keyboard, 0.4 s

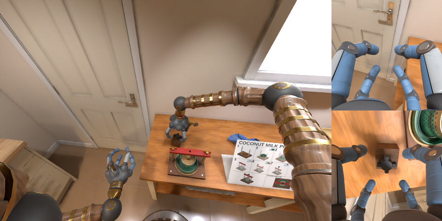R 86 755 526, 0 100 -1, -91 0 -42, 109, tips 0 -69 180, 59 0 179, 0 59 179, -56 0 179. L -252 715 354, -11 22 97, 61 -76 24, 55, tips 0 37 179, 37 0 179, 0 -37 179, -37 0 179. Base. Camera 1746, 0 71 71, 100 0 0

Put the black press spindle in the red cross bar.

R> a1 f6 w1 x37 thumb 0 16 0 index -16 0 0 middle 0 -16 0 ring 15 0 0
